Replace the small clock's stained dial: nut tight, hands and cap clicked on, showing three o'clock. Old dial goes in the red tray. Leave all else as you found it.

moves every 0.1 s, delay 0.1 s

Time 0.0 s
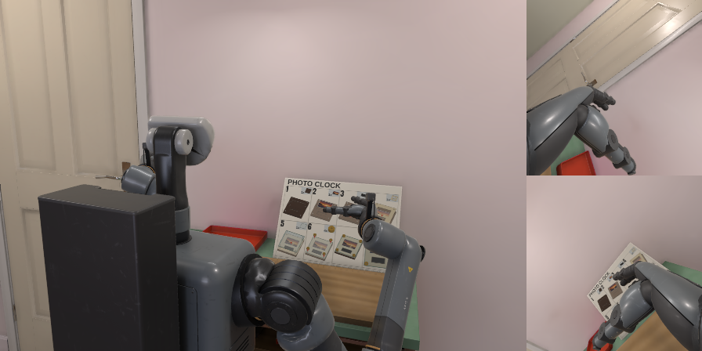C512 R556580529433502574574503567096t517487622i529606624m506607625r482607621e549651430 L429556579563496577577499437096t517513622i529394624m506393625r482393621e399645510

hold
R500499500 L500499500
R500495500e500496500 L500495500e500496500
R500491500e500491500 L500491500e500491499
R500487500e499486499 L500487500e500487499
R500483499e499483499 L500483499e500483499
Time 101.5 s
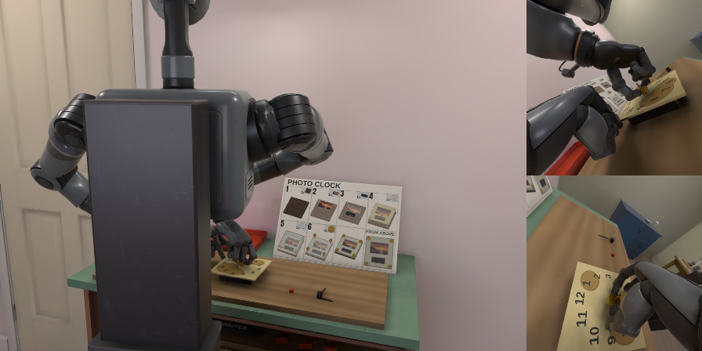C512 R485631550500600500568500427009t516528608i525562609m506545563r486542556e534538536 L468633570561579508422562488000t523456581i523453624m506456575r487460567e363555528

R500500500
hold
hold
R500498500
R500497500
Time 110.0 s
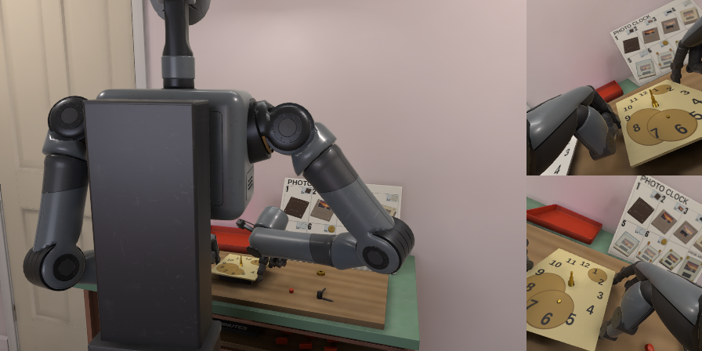C512 R506633543479597508546502589053t514499624i528594625m506543574r487540566e561575448 L465634558533591523475532409000t523457581i523453624m506456575r487460567e398588449

Rt504499500
Rt505499500i500500501 L504498498i500498501
R496495501501499502500 L504494498
R496490500501499503500t506499500i500499501 L504490498e493500504
R496487500501499504500t505500500 L504488498i500499500e490501506
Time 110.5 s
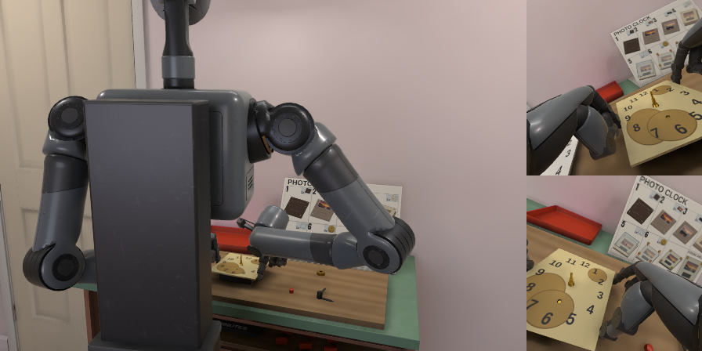C512 R506631543477597509546503589053t515500624i528595626m506543574r487540566e562574448 L465632557533591523475532409000t523456581i524452624m506456575r487460567e396588450

R496485501502500504500t503500500r500501499 L504485499e490501506
R497480501502500504500t502500500i500500499m500500499 L504481498e488501507
R497476500502499504500 L504477498
R497479500502499504500 L504479499i500498501
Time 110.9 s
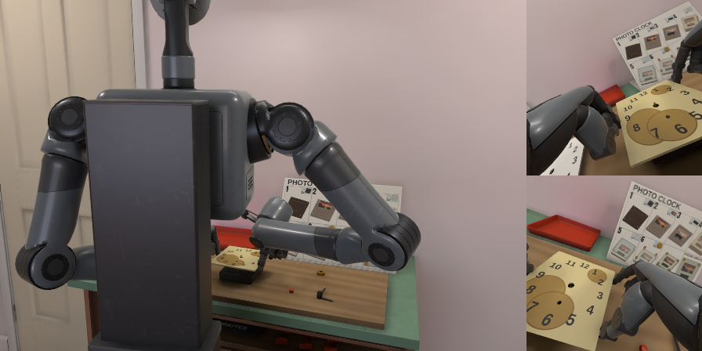C512 R506624543473596511546503589052t514500623i528594625m506543574r487541566e564571446 L465624558533591523475532409000t523457581i523453624m506456575r487460567e391588452

R497485500501499504500i500498500 L504484499
R497492501 L504491498
R496496501 Li500499500
hold
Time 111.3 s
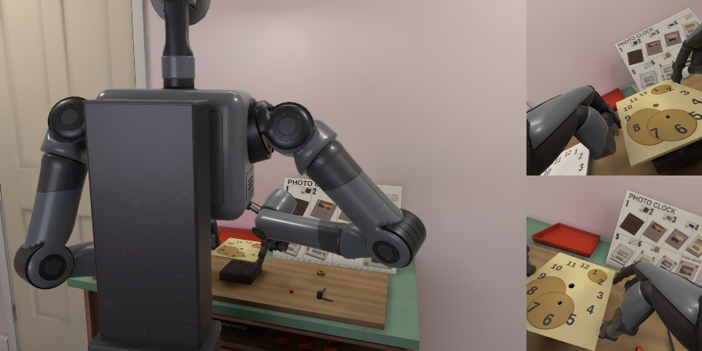C512 R506620543470595511546504589052t514500623i528594625m506543574r487541566e565570445 L465620558533591523475532409000t523456581i523453624m506456575r487460567e391588453

hold
R493499508 L500500506i500498501
R489499517e496510519 L496500514i500497501
R483499528e492516531 L490500525
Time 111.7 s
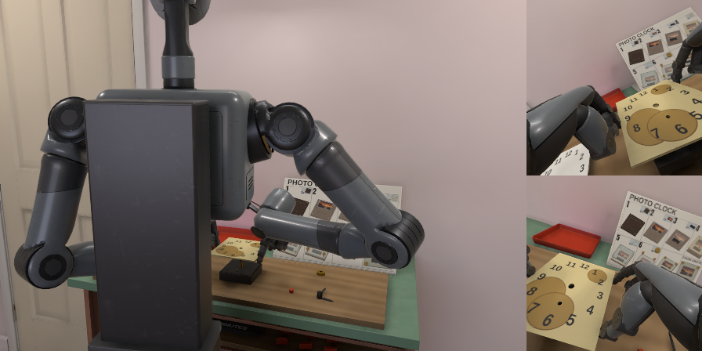C512 R505620546470595512546504589052t514500623i528594625m506543574r487541565e564572449 L464620560533591523475533409000t523456581i523453624m506456575r487460567e389589456

R478499538500498501500 L485500535499499499500i500498500
R474499547 L481500544
R472499554500498501500 L479499550500499500500
R473500558500497501500e477512558 L480500554500499500500
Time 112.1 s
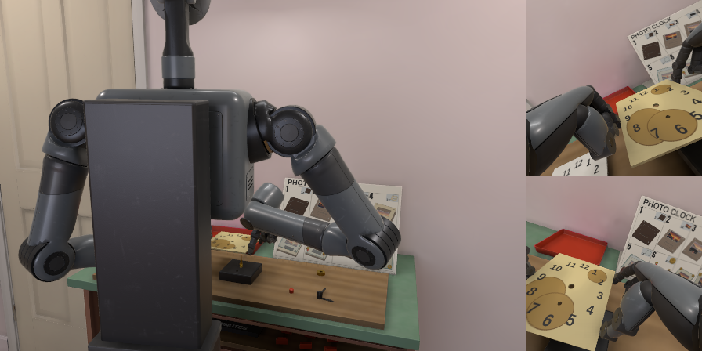C512 R495620565469595511545504589052t514500623i528594625m506543574r487541565e556581468 L454621579533592523476532408000t523456581i523453624m506456575r487460567e384590471

R478501560e478505557 L484502556500499500500i500497501
R484503561501498501500e479500553 L491504557500499499500
R490505562501498501500 L497505558500499499500
R496506560501498501500 L504506557501499500500i500498500
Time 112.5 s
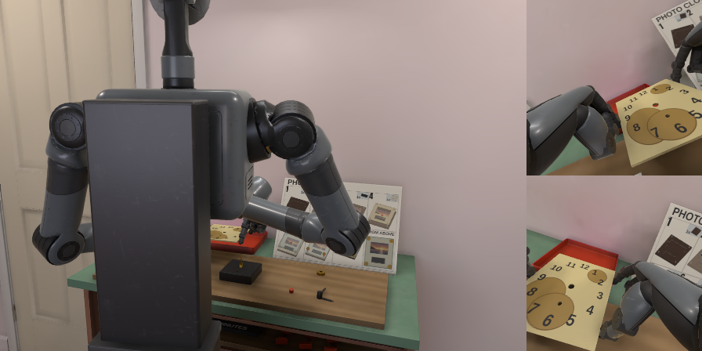C512 R490622591469595510543505590052t514500623i528594625m506543574r487541566e547581491 L447623604533592524478531408000t523456581i524452624m506456575r487460567e383589493

R500507557501498501500 L508507555501499500500
R502507551501498501500 L510506548
R502506544e485486532 L510506541500499499500
R501506535 L509507532
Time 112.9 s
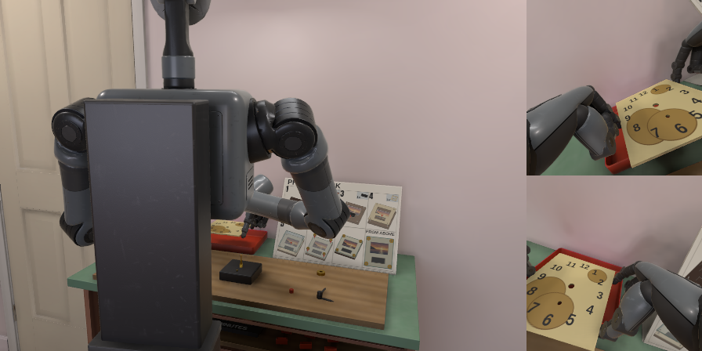C512 R491626614468594509541505591052t514500623i528594625m506543574r487541566e539576507 L449627626532592524480531407000t523456581i523453624m506456575r487460567e390584511

R500507527 L508508525501499500500i500497501
R499511520 L507511518
R498515515 L506515513
R497518508 L505518507i500498500
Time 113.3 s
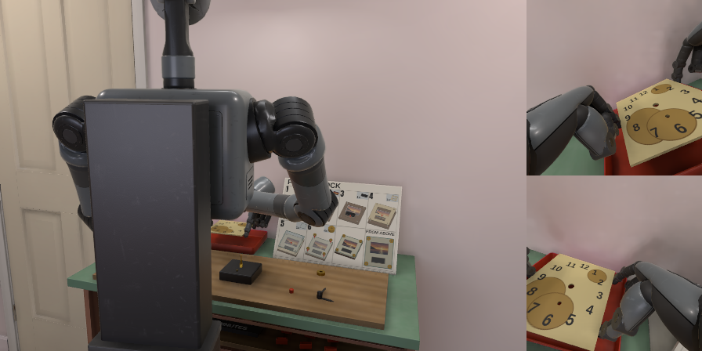C512 R493632623468594509541505591052t514500623i528594625m506543574r487541565e533573514 L450632635531592525481532407000t523456581i524452624m506456575r487460567e397581519

R496519503 L505519502i500499500
R496517500 L504516499
R496512500 L504513498i500498500
R496510500 L504510498i500497500
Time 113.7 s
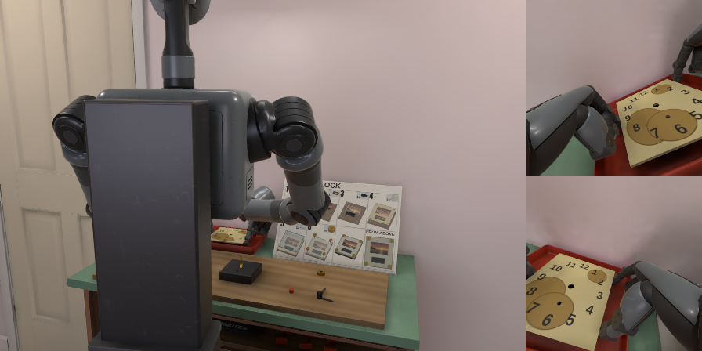C512 R493639624468594509541505591052t514500623i528594625m506543574r487541565e530573514 L450640636531592525481532407000t523456581i524453624m506456575r487460567e400580521

R496508500 L504509499
R496505500500499500500 Li500496501
hold
hold
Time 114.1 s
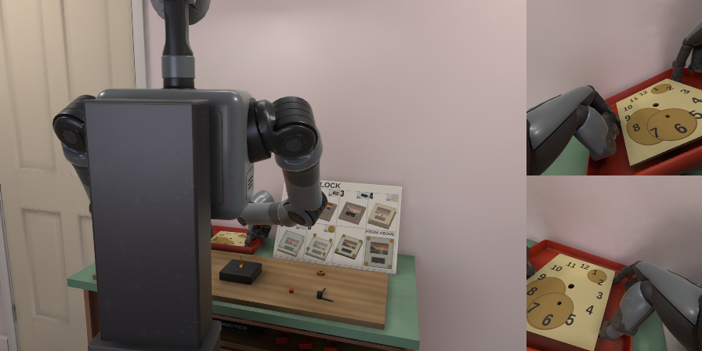C512 R493641624469595509541505591052t515500623i528594625m506543574r487541565e529574514 L450642636531592525481532407000t523456581i524452624m506456575r487460567e401580521

Li500496501
R497500500
R501500499t502499501i500500501 L500500500i500495501
R504500498t502496501i500503501m500500501r500500501 L496499501
R504500498t501494500i500505500 L497499502
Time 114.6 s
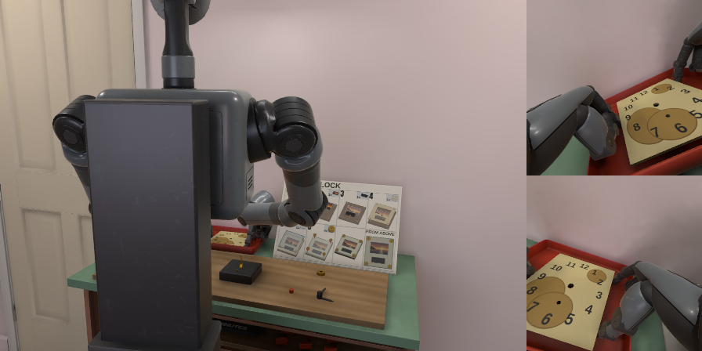C512 R493641623468594509540505591055t516498624i528595625m506543574r487541566e529574514 L449642636532591525481532407000t523456581i524451624m506456575r487460567e401580522

Li500497501
L499500500i500501500
Rm500501501
R501498500t501503500i500497500 L499499499i500503499
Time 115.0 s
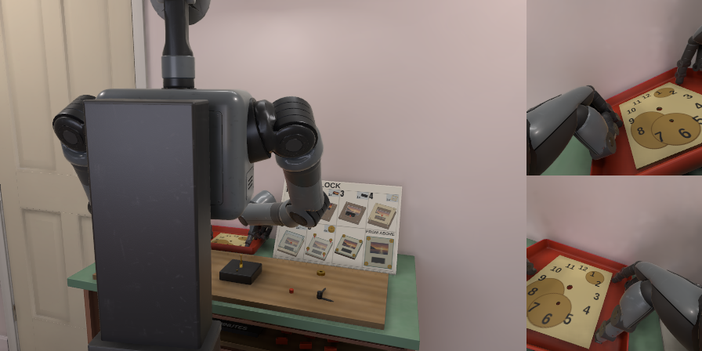C512 R494641623468594509540505591061t516494624i528599625m506544575r487541566e530574514 L448642636532591525481532407000t523456581i524451624m506456575r487460567e400580522

R501490500t501501500i500498500 L500490500
R500480500t500501500m500500499r500500499 L500481500
R500469499t500501500i500499500e516496499 L500471500
R500462494t500502500i500498500m500499500r500500501e520496497 L500465496e480500496
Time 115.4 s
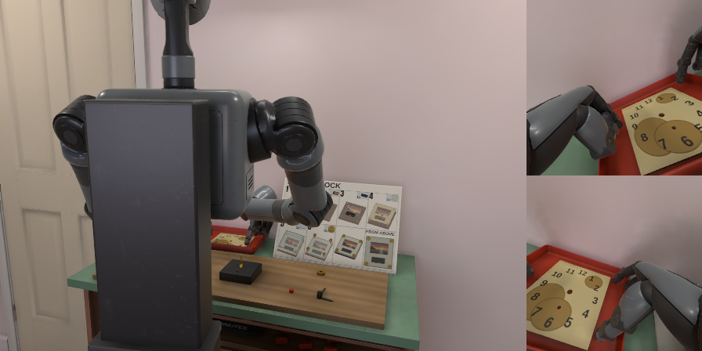C512 R494633623468594509540505591058t517496624i528596625m506544574r487541566e534573513 L448634636532591525481532407000t523456581i524452624m506456575r487460567e397580521

R498465475500501499500t500501500r500500501e523503483 L495466478500501500500e471505483
R496474453499502497500t500501500i500499500m500500499r500499500e525511469 L490472459500503500500e465511467
R496482439498502496500i500499500m500501500e523515462 L487479445500503499500e465512457
R496487435498502496500i500499500m500500499r500500499e520514460 L487485439500503499500
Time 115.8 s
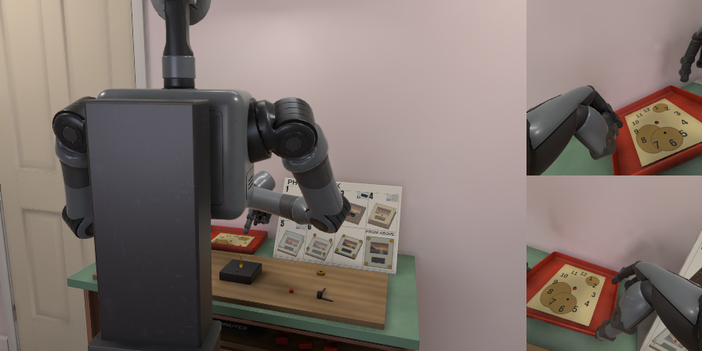C512 R493621606472596509543504590055t517498624i528594625m506544574r487540566e544577502 L445622621533591524478532408000t523456581i524452624m506456575r487460566e383584508

R498491434498503496500t500501500m500500501r500500501e518511459 L491491438500503500500
R500493435498503496500i500499500m500499500r500501500e517508458 L495494439500503500500
R505495435498502497500i500501500m500500501r500500501e518504455 L501496438
R510497436i500501500e520500451 L507497438
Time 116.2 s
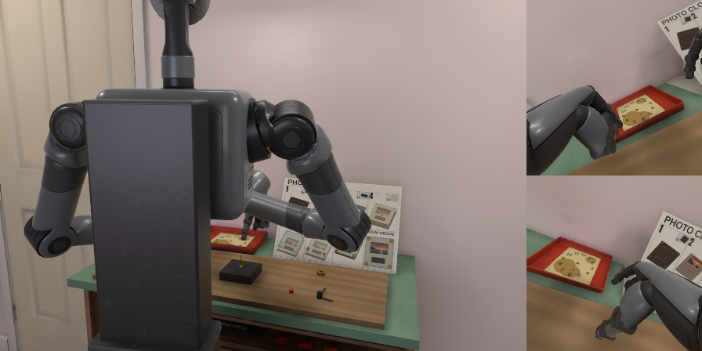C512 R494617578478597509546503589053t517498624i528594625m506543575r487541566e553580483 L444618594533591524475533409000t523456581i524452624m506456575r487460566e374587485

R514499437i500501500e522494447 L513498440499501500500
R516501441i500499500e522488447 L516500445
R515502450e519485454 L515501453
R512502461e515485463 L512501464
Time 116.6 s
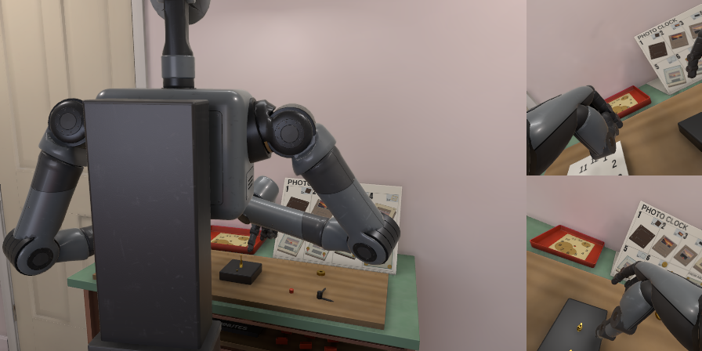C512 R501617553478597509546503589054t517498624i528594625m506544575r487540567e562576461 L450618570534591523475532409000t523456581i524452624m506456575r487460566e377587464

R509501473 L508501476
R505501483 L505501485
R502501492 L503501492
hold
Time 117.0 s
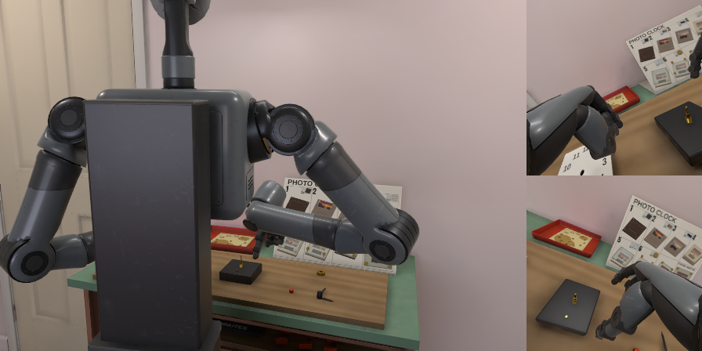C512 R504617544478597508546503589053t517498624i528593625m506544575r487540567e566572453 L453618562534591523474532409000t523456581i524452624m506456575r487460566e380586456

hold
hold
R500500500
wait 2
R492500503 L492500503
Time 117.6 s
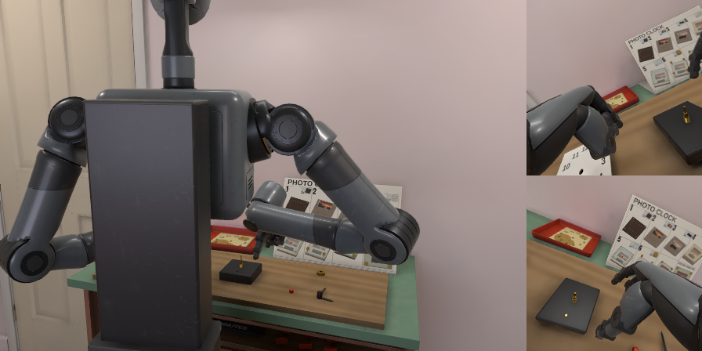C512 R504617544478597508546503589053t517498624i528593625m506544575r487540567e566572453 L453618562534591523474532409000t523456581i524452624m506456575r487460566e380586456

R482500508500499499500 L481500507
R468501514 L467501512500499500500
R457502519500498500500e472525533 L456502516500498500500
R449501522e467524539 L448502518500498500500
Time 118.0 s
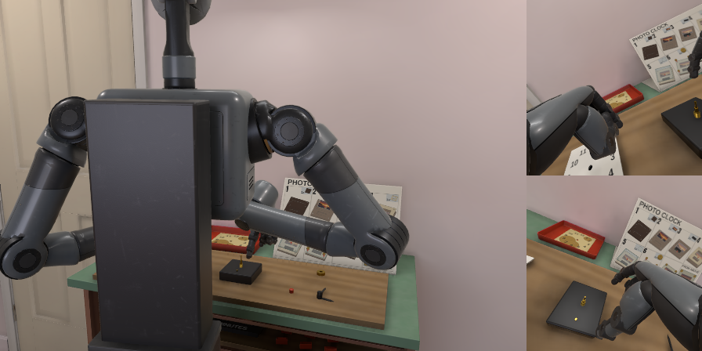C512 R494617548478597508545503589053t517499624i528593625m506544575r487540567e557581463 L442618566533591523475532409000t523456581i524452624m506456575r487460566e370582458

R445501523500498500500e461521542 L444502519500498500500
R444501524500498500500e457517541 L442502520500498500500
R444502524500498500500e457512539 L442502521500497500500
R447503522500497500500e459507535 L446503520500497500500
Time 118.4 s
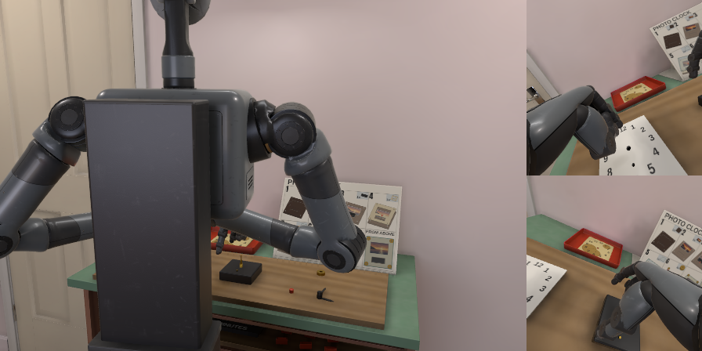C512 R470618558478597507543503590053t517499624i528593625m506544575r487540567e538588481 L418619574533591524478532408000t523456581i524452624m506456575r487460566e354571462

R452506520e463502529 L451506517500498500500
R467515514501499501500 L466515512
R482522507 L481522507
R495521503 L493521502
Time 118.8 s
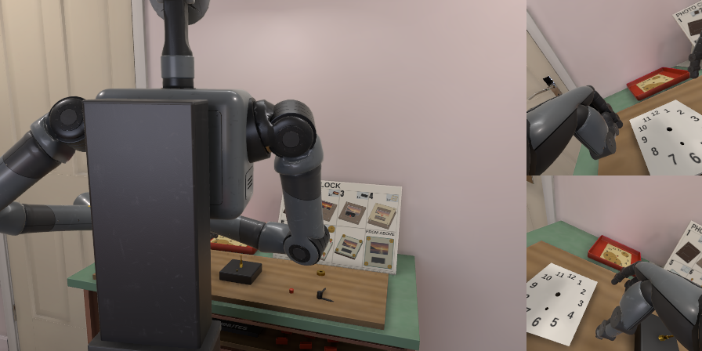C512 R451623565478597507540503592053t517499624i528593625m506544575r487540567e526589489 L399624580533591525481532407000t523456581i524452624m506456575r487460566e347565467

R500515500 L500515500
R501508499 L502508499
R501503499
hold
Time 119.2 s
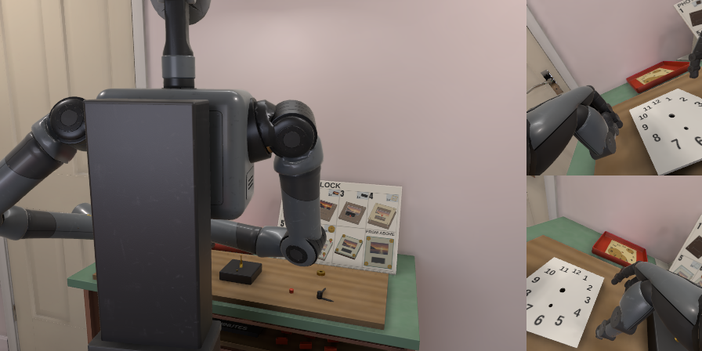C512 R451629566478597507540502592053t517499624i528593625m506544575r487540567e525589488 L398629580532591525480532407000t523456581i524452624m506456575r487460566e349566467

L500500500
hold
hold
R499509501 L503508499
R497517502 L505517499501499500500
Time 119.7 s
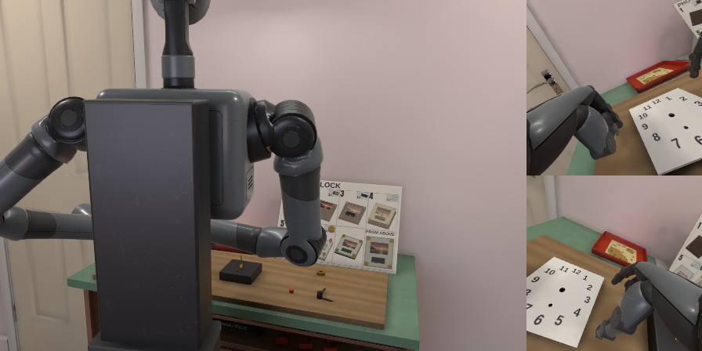C512 R451629566478597507540502592053t517499624i528593625m506544575r487540567e525589488 L398630580532591525480532407000t523456581i524452624m506456575r487460566e350567467

R495519503 L506519499
R495517503500499500500 L507517498
R494512503 L508512498
R492506502500500500500 L509506498
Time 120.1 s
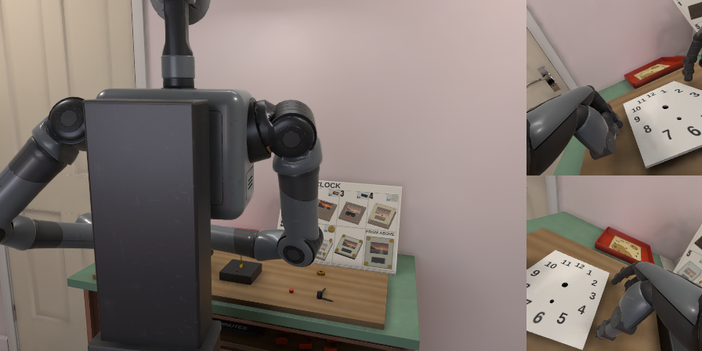C512 R449637567478597507539503592053t517499624i528593625m506544575r487540567e523589489 L401638580532591526481533407000t523456581i524452624m506456575r487460566e355573466

R492502502e494499507 L508502497
R493500502 L507501497
R495500502 L505500498
hold
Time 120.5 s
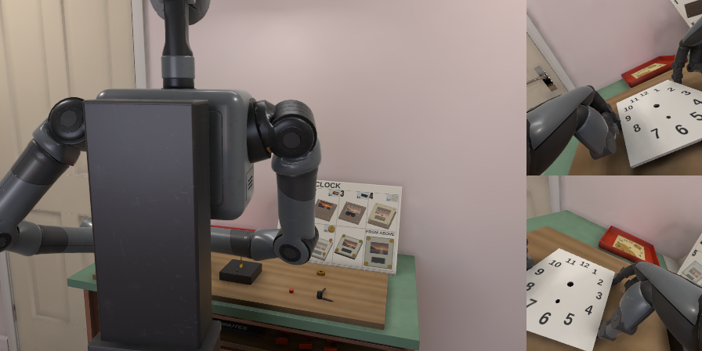C512 R446638568478597507540503592054t515498624i528593625m506544575r487540567e521589490 L404639579532591526481533407000t523456581i524452624m506456575r487460566e357575465

Ri500501500
Rt504501500
R497499500 L504499499
R497495500501499503500t505501500 L504495499
R497490500501499504500 L504491499i500501500
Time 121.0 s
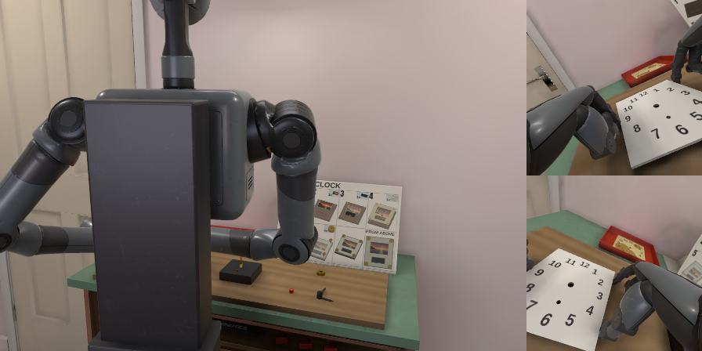C512 R446638568477597507540503592053t514499623i528594625m506544575r487540567e521589490 L404638579532591526481533407000t523456581i523453624m506456575r487460566e357574465

R497485499502500505500t505500500 L504486499
R497484499502500505500t506499500 L504484499
R497484500502500505500 L503485498
R497486501502499505500t506499501 L504487498
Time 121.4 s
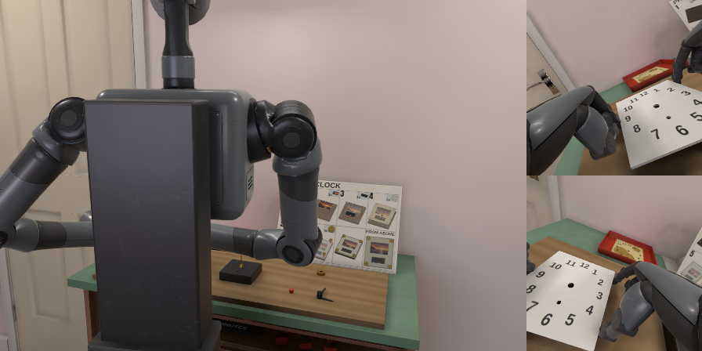C512 R446632568471595509540503592053t515499623i528594625m506544575r487540567e524589488 L404632579531591526481533407000t523456581i523453624m506456575r487460566e355572464

R497491501501499504500 L504492499
Rt507500501
hold
Rt507500500i500499500
Rt507500500
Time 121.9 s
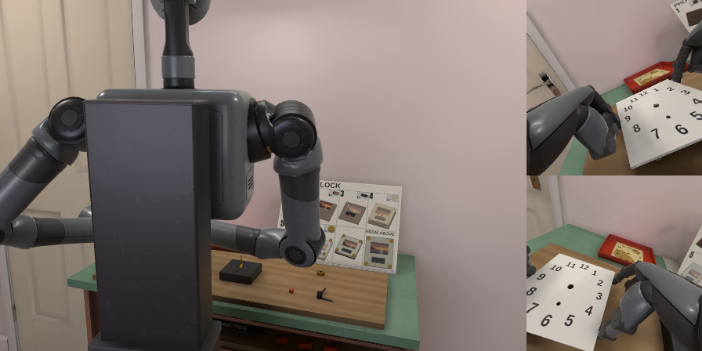C512 R446630568469595509539504592054t516498624i528593625m506544575r487540567e525589488 L404630579531591526481533407000t523456581i523453624m506456575r487460566e354572464

hold
R498498500i500501500 L505498498
R502493498 L510494496
R509487495t507501501 L517488494
R519481491e518499492 L527481490
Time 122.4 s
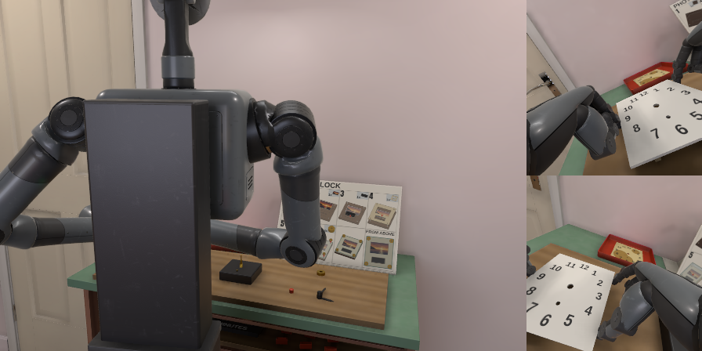C512 R448628567469595509539504592054t517498623i528593625m506544575r487540567e527589486 L405628578532591526481533407000t523456581i523453624m506456575r487460566e355572463

R530476487e526497488 L538477485
R542479483500501501500t506501500e534496478 L550479480500501500500
R550485479t504501500i500499500e540492469 L559485478500502500500
R554492477500502501500t501500500m500500499r500500499e543487463 L563491476e536520489
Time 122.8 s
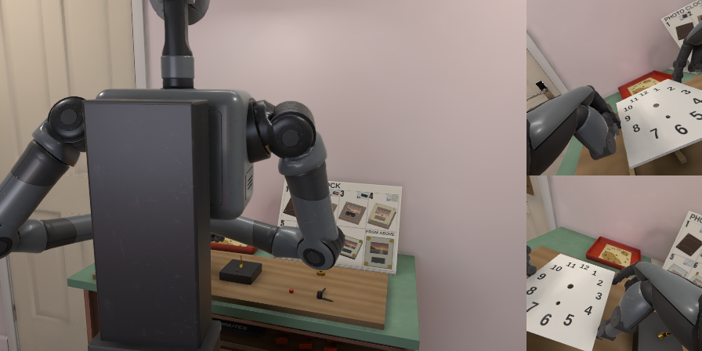C512 R464620561468594510539504592054t517498624i528593625m506544575r487540567e542587477 L422620573531591526481533408000t523456581i523453624m506456575r487460566e366579457

R555497477t500501500m500500498e543482460 L563495476500502499500e540519489
R553499477500501501500e541477459 L561498477499502499500
R549499478500501501500r500500499e537473461 L557499479500502500500
R542499481e530472467 L550499481500502500500
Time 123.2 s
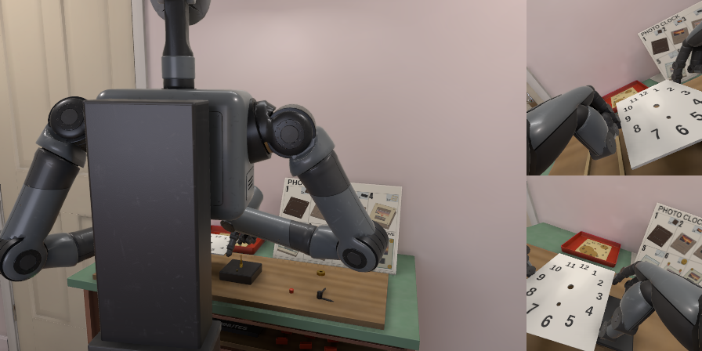C512 R488619551468594510541504591053t514499623i528593625m506544573r487540566e561577460 L447619564531592525479532408000t523456581i523453624m506456575r487460566e383586453

R535499485500501500500e524473473 L542499484
R526500488e517478479 L533500487
R518502491e512483484 L525503490e511502500
R510505495501500501500e506491490 L516506493500501499500e500502504
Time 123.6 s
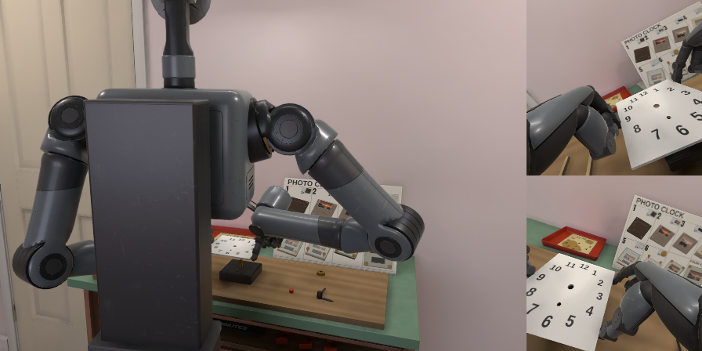C512 R504619545468594511543504590053t514499623i528593625m506544573r487540565e569567450 L462619558531592525478532408000t523456581i523453624m506456575r487460566e393587451

R503508498 L509509496e497501504
R498506500 L505507498e498501503
Le500500501
hold
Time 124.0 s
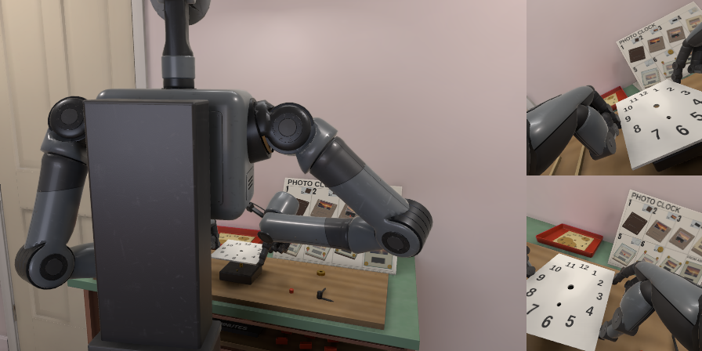C512 R506622544468594511543504590053t514499623i528593625m506544573r487540565e570566449 L465622557531592525477532408000t523456581i523453624m506456575r487460566e392588452

hold
hold
R496500501499500500500 L503503499499501499500
R495502501498500499500 L502506500498502498500
R495505501 L502508500
